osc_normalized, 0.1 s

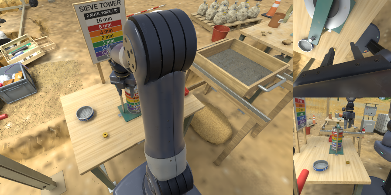R 460 -60 260, 0 0 -100, -72 -69 0, 50. Base. Camera 6 112 779, 55 -35 -76, -54 -84 0

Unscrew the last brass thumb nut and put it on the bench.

[0.040, -0.094, 0.066, 0.000, -0.005, -0.206, 0.09, 0.000, 0.000, 0.000]
